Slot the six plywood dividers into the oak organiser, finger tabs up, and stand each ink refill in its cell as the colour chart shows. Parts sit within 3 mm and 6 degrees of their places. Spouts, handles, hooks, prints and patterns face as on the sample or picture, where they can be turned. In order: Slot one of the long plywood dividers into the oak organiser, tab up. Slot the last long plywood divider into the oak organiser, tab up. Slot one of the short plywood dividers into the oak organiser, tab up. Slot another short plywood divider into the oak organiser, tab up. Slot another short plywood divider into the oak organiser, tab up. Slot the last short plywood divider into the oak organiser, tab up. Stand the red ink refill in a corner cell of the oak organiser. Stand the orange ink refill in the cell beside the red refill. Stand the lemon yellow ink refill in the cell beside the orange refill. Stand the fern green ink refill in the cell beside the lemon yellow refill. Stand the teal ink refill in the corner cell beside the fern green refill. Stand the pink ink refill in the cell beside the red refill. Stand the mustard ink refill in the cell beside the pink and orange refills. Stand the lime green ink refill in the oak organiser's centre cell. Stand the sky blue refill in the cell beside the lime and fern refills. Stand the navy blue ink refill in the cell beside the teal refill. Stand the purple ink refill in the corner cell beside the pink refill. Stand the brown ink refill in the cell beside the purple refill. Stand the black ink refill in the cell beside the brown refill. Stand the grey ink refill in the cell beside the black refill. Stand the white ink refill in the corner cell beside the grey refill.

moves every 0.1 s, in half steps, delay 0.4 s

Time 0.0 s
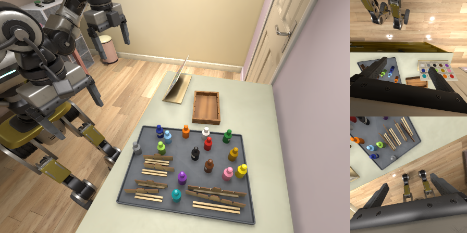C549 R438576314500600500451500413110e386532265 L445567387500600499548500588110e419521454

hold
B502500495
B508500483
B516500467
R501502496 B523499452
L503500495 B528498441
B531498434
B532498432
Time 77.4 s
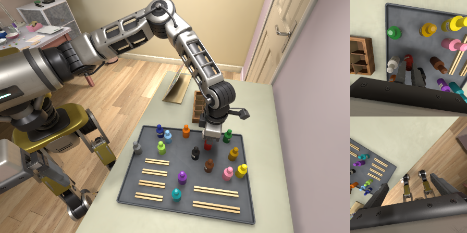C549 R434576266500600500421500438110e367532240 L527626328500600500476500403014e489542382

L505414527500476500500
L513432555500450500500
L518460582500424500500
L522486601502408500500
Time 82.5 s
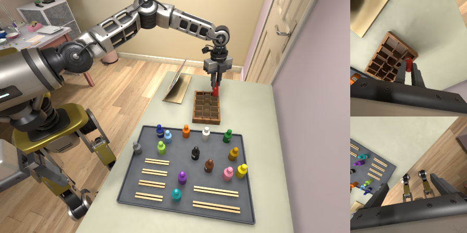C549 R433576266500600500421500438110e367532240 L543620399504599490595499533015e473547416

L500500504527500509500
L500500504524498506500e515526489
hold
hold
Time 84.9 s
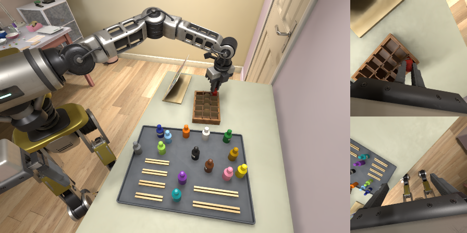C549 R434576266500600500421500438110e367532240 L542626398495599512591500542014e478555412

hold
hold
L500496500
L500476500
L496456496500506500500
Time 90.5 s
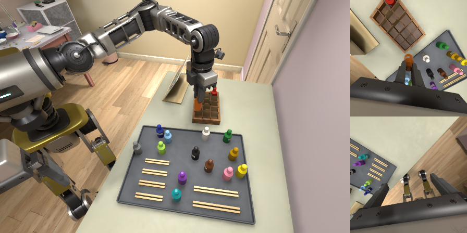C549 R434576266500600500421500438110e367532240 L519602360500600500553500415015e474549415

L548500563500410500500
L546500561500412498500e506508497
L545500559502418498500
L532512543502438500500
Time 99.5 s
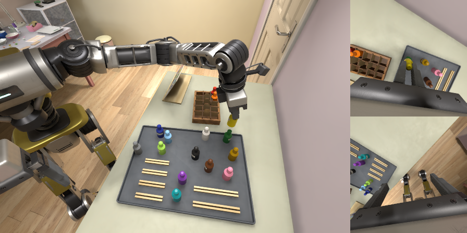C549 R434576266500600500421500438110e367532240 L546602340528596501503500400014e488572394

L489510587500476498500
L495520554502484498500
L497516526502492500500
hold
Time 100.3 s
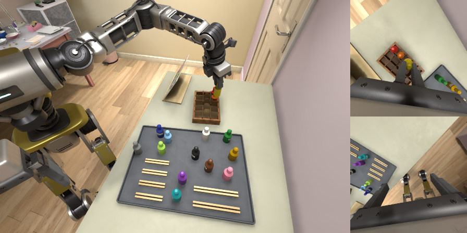C549 R434576266500600500421500438110e367532240 L541606381527596512542500409014e471548419

L500520498
L498540498500502500500
L498548498
L498544500
L498542500
L500540500
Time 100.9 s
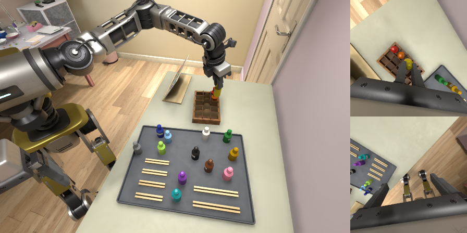C549 R434576266500600500421500438110e367532240 L541607381527596512542500409014e471549419

L500536500
L500532500
L500528500
L500522500
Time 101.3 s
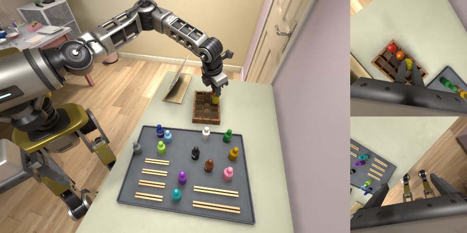C549 R434576266500600500421500438110e367532240 L541617380527596512541500409014e472549418

hold
L500502500
hold
hold
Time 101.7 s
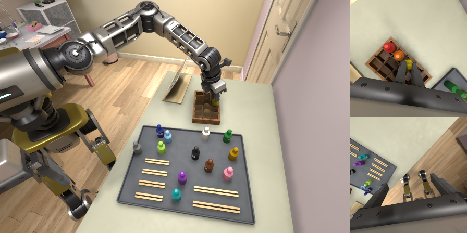C549 R434576266500600500421500438110e367532240 L541624380527596512541500409014e473551418

L500500500500500502512
hold
hold
hold
L500490500
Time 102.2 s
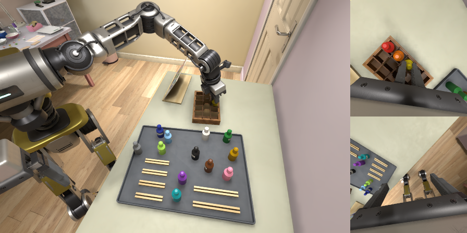C549 R434576266500600500421500438110e367532240 L541626380527596512541500409014e473551417

L500470500
L502456484498502502500
L504456458497506508500
L509470431497510514500
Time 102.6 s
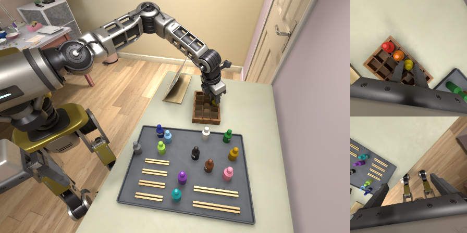C549 R434576266500600500421500438110e367532240 L541626380526596512541501409026e473552417

L513490409496514518500
L514504397496516520500
L512508393494516520500
L512508397494514518500e542560402
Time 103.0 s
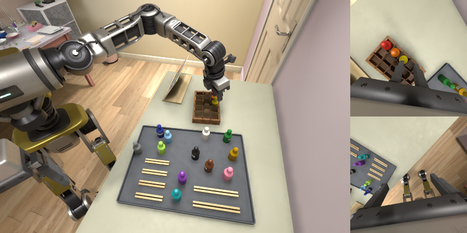C549 R434576266500600500421500438110e367532240 L542617374523597510538501408026e474553416

L511506403494514516500e534538401
L510504419495512514500
L506504442495508510500
L503502466498506504500
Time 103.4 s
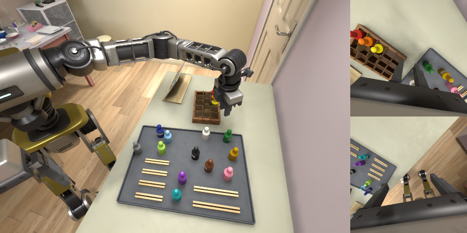C549 R434576266500600500421500438110e367532240 L545617352509600504527501404026e486571401

hold
hold
hold
L500512500
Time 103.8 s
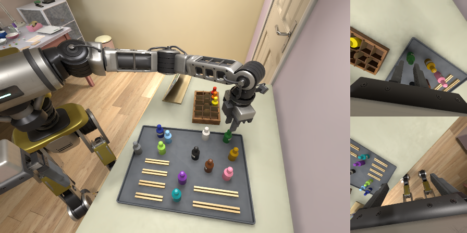C549 R434576266500600500421500438110e367532240 L546618336500600500519500402026e491577382

L500526498
L500532498
L500528498
L500526500
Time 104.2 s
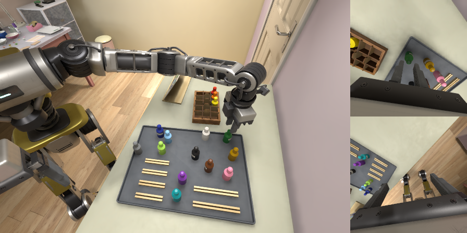C549 R434576266500600500421500438110e367532240 L546618335500600500518500402026e491577380

L500522500
L500514502
hold
L500500500
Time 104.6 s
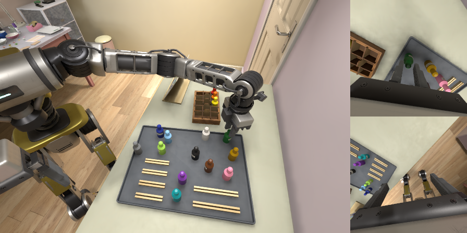C549 R434576266500600500421500438110e367532240 L546624335500600500518500402026e491579380

hold
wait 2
L500500500498500500474
hold
hold
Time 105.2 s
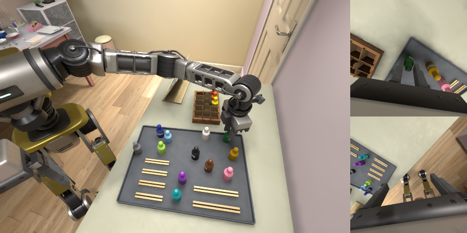C549 R434576266500600500421500438110e367532240 L546627335500600500518500402026e491580381

hold
L500486500
L500462500
L500436500
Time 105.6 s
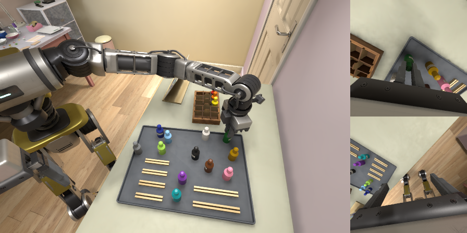C549 R434576266500600500421500438110e367532240 L546627335500600499518499402015e491580381

L500416500
L499412508502514502500
L496422520502542502500
L493446531500568500500
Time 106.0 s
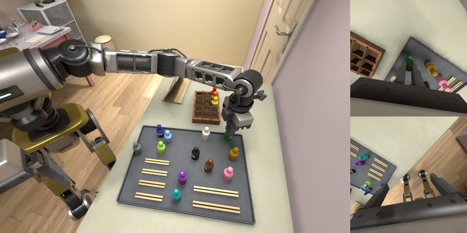C549 R434576266500600500421500438110e367532240 L546621335500600500518499402015e491579381

L492476541498586500500
L492496545500594502500
L492502545500598502500
L492500545500598500500
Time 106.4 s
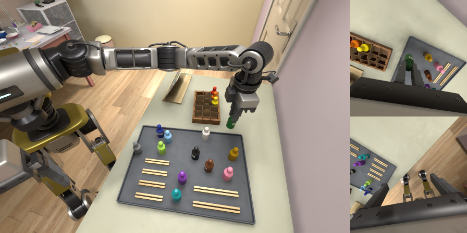C549 R434576266500600500421500438110e367532240 L546604338500600500497500400015e492572380

L491498547498598500500
L491500547500598500500
L492500545500598500500
L490500545500600502500
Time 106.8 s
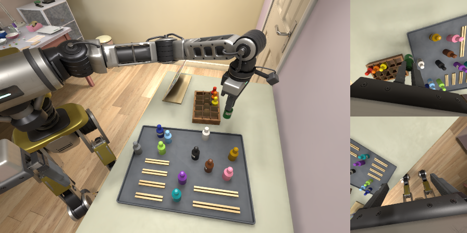C549 R434576266500600500421500438110e367532240 L544603348500600500433500426015e490570389

L492500545500600502500
L491500547500598500500
L491500547500598500500
L492506539500586500500
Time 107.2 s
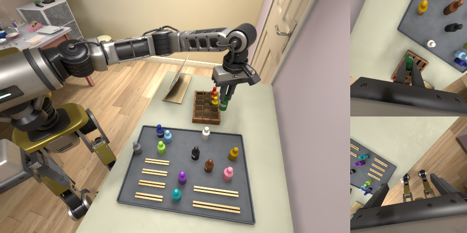C549 R434576266500600500421500438110e367532240 L542602358500600500400500491015e487567399

L495516528500564500500
L496518518500540502500
hold
L500502502500504500500
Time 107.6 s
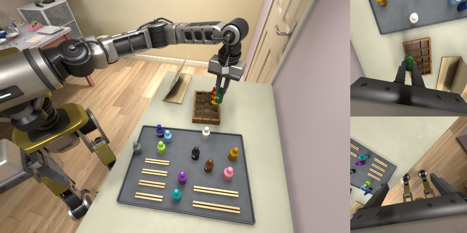C549 R434576266500600500421500438110e367532240 L540603368500600500420500560015e482563407

hold
hold
L500520500
L500540500
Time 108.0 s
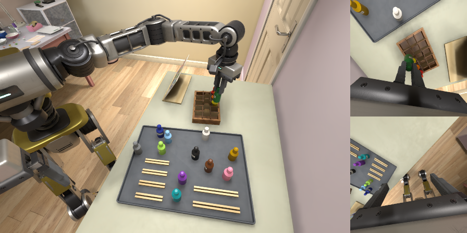C549 R434576266500600500421500438110e367532240 L539606371500600500437500577015e480561411

L500548500
L500544500
L500542500500502500500
L500540500
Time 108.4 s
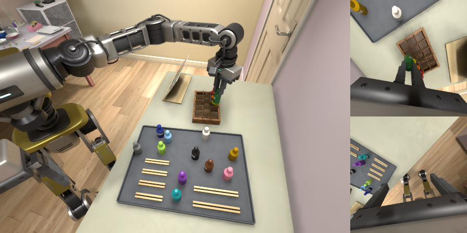C549 R434576266500600500421500438110e367532240 L539609371500600500437500578015e480561411

L500536500
L500532500
L500528500
L500522500
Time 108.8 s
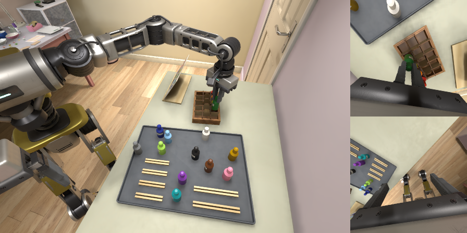C549 R434576266500600500421500438110e367532240 L539618371500600500438500578015e479561411

L500512500
hold
hold
L500500500500500500511
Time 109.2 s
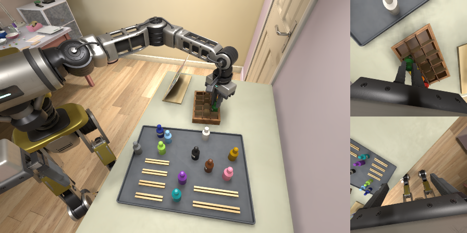C549 R434576266500600500421500438110e367532240 L539625371500600500438500578015e480562411

hold
hold
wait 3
L500496500
L500478500
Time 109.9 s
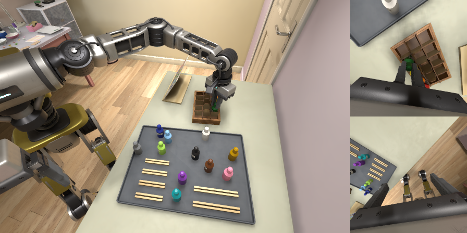C549 R434576266500600500421500438110e367532240 L540626371500600500438500578024e480562411

L496460496
L485454470500498498500
L473460443
L462476418500496500500
L455494405
